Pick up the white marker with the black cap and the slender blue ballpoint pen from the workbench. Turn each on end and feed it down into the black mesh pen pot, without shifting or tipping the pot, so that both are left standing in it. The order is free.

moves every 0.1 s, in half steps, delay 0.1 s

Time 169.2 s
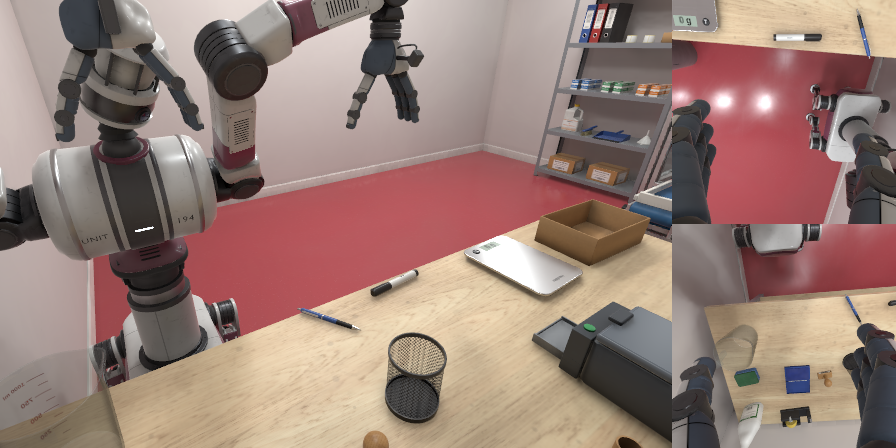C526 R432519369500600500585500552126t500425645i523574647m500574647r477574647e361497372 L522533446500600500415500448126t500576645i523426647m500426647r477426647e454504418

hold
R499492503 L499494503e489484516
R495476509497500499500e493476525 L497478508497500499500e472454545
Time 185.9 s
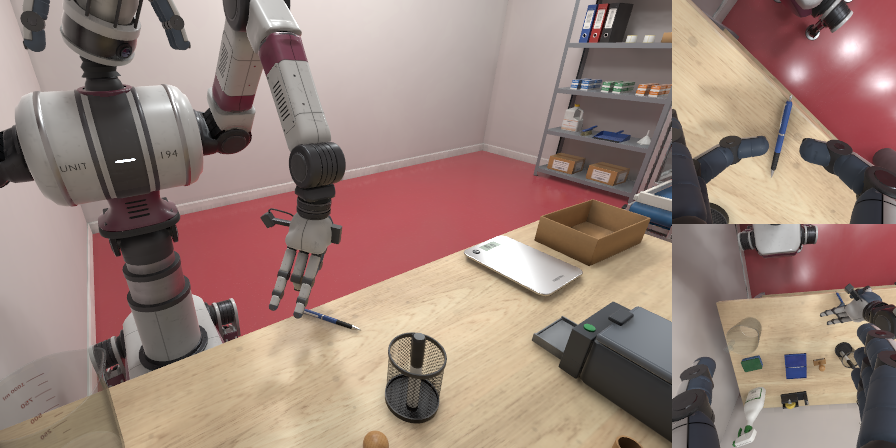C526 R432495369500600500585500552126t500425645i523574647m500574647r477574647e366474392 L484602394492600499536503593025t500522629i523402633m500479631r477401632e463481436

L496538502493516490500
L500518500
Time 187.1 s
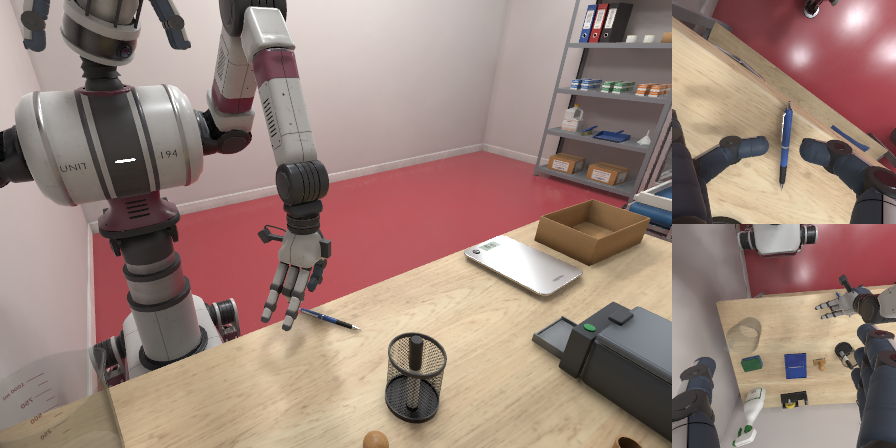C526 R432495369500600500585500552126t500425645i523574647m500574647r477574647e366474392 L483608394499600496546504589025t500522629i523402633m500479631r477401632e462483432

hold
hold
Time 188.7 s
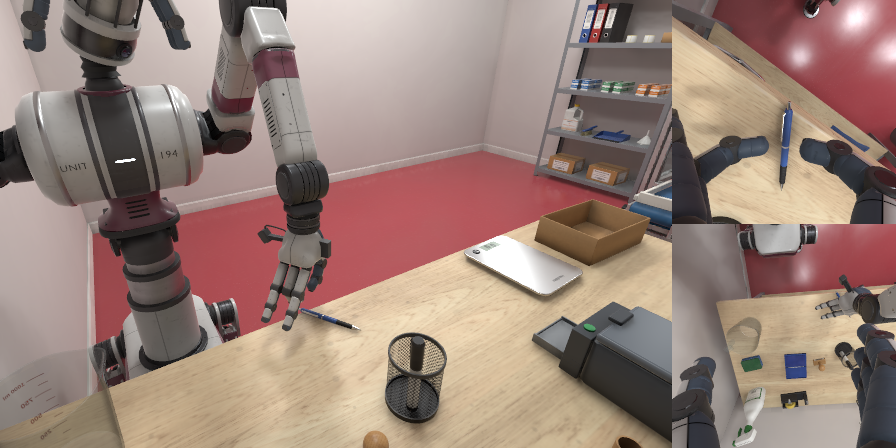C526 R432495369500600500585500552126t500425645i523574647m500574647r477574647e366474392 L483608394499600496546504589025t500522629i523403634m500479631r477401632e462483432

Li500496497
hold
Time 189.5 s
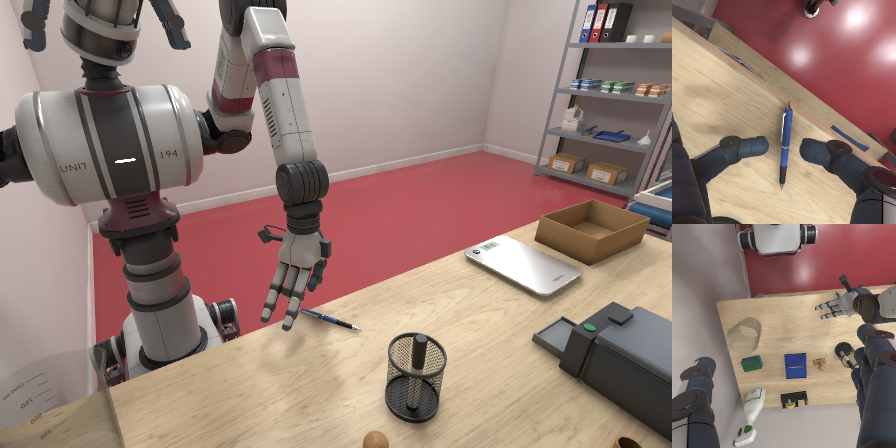C526 R432495369500600500585500552126t500425645i523574647m500574647r477574647e366474392 L483608394499600496546504589025t500522629i523400631m500479631r477401632e462483432

hold
hold
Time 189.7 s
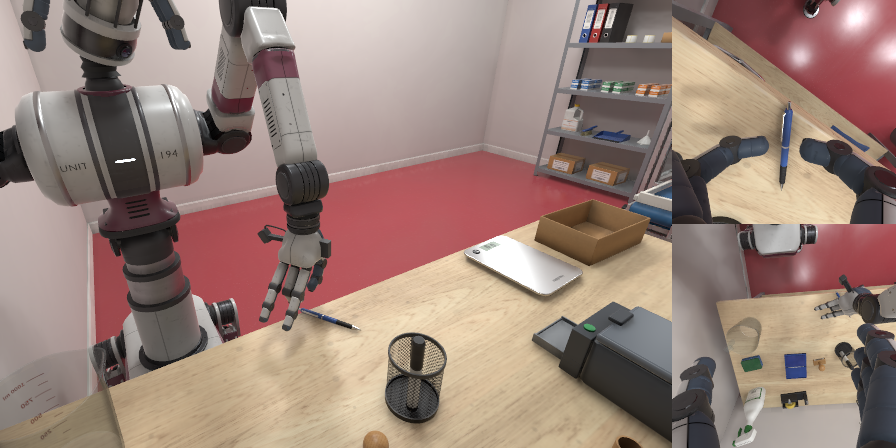C526 R432495369500600500585500552126t500425645i523574647m500574647r477574647e366474392 L483608394499600496546504589025t500522629i523397629m500479631r477401632e462483432

L500516500
L501530502
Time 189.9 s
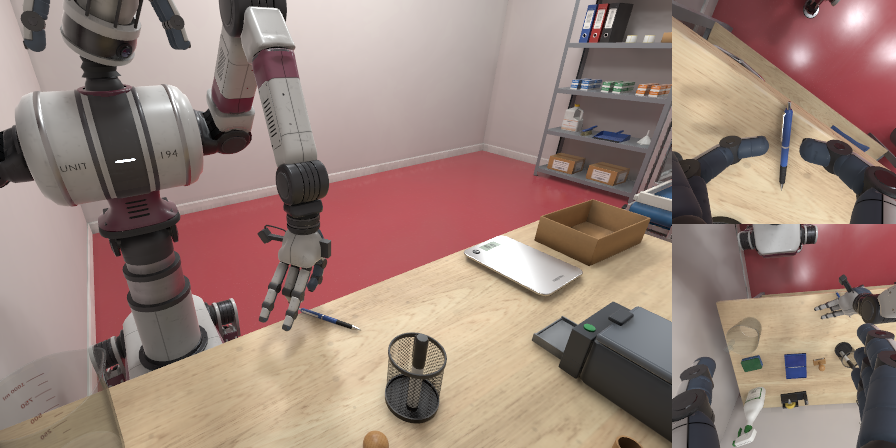C526 R432495369500600500585500552126t500425645i523574647m500574647r477574647e366474392 L483609394499600496546504589025t500522629i523397629m500479631r477401632e462483432

L503540501
L502542499
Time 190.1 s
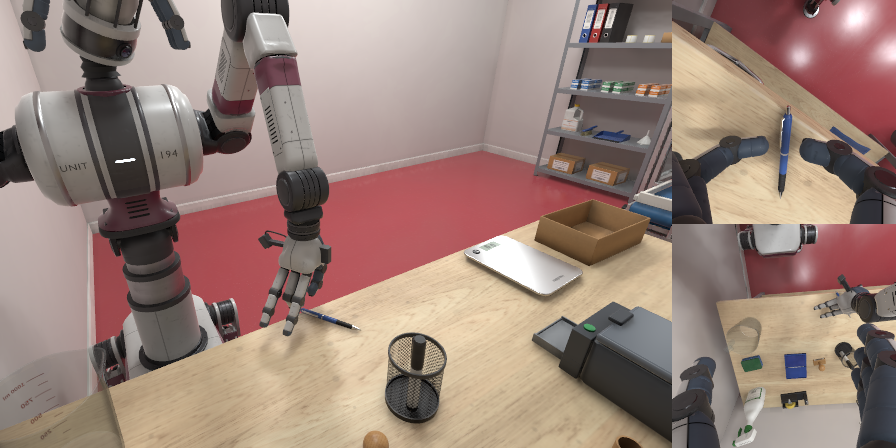C526 R432495369500600500585500552126t500425645i523574647m500574647r477574647e366474392 L483613394499600496546504589025t500522629i523397629m500479631r477401632e463485431

L500536500
L500528500t500496500m500504500r500497497
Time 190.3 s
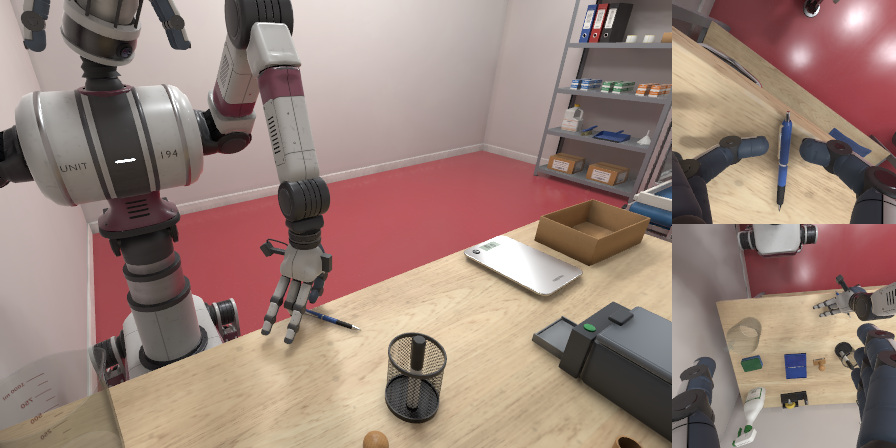C526 R432495369500600500585500552126t500425645i523574647m500574647r477574647e366474392 L483617394499600496546504589025t500522629i523397629m500479631r477401632e465488429

L500518500t500495500m500505500
L500510500m500505500
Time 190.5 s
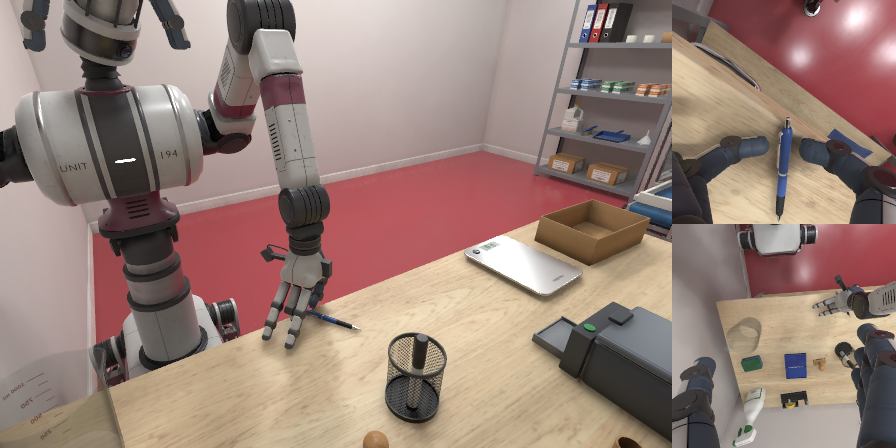C526 R432495369500600500585500552126t500425645i523574647m500574647r477574647e366474392 L483620394499600496546504589022t500521629i523397629m500481631r477401632e466490427

Lt500496500m500505500
Lm500505500r500496496
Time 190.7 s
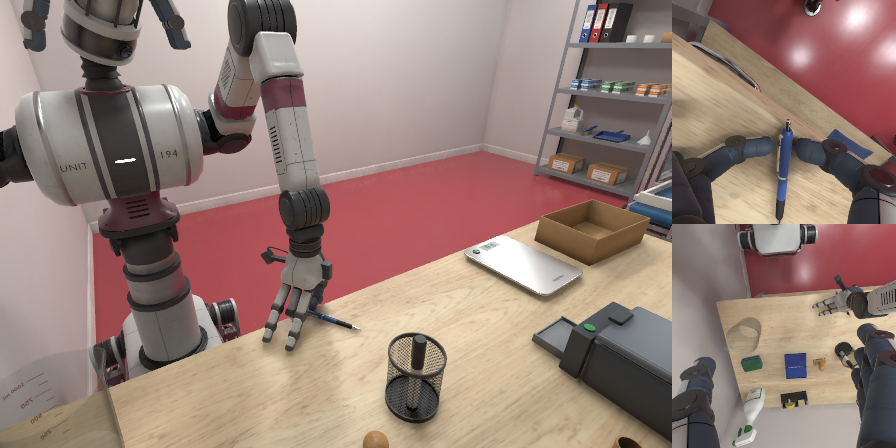C526 R432495369500600500585500552126t500425645i523574647m500574647r477574647e366474392 L483620394499600496546504589016t500518629i523397629m500484631r477402633e467491427

Lt500497500m500505500
Lt500497500m500505500
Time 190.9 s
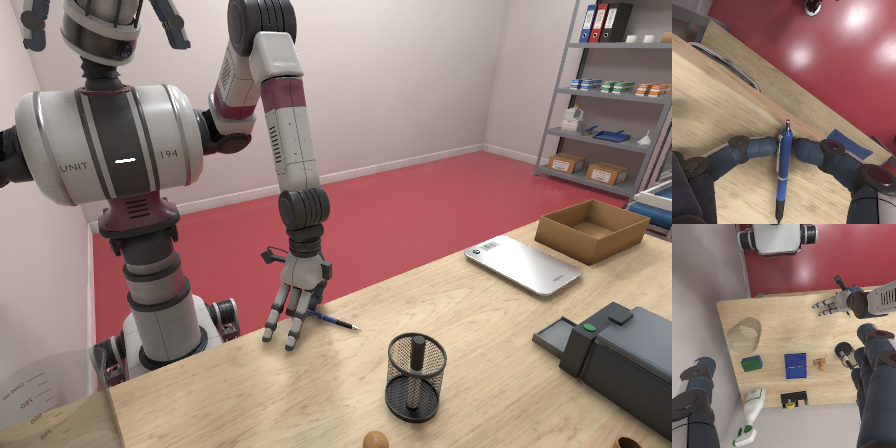C526 R432495369500600500585500552126t500425645i523574647m500574647r477574647e366474392 L483620394499600496546504589012t500517629i523397629m500487631r477402633e467491427

Lt500496500m500505500
Lt500501500m500501500
